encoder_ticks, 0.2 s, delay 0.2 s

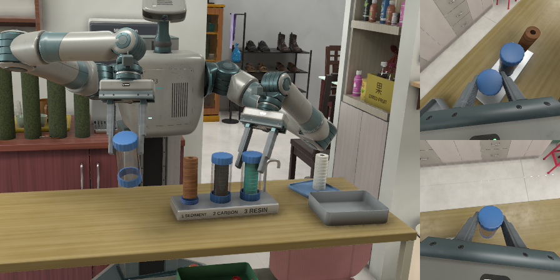R joints 116 43 -101 97 -94 86 -104, 708 -289 230, 41 -13 -91, -38 -92 -4, 58. L joints 66 31 -45 113 -110 93 15, 645 77 134, 36 -45 -82, -78 -62 0, 58. Torso joints 627. Camera 1900 -567 607, -89 37 -28, 37 93 4
3372,2533,901,3153,979,3032,868,58,2801,2399,1539,3329,797,3107,2216,58,627

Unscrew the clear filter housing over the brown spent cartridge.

3312,2703,868,3309,747,2876,808,48,2801,2398,1538,3325,796,3106,2213,54,627
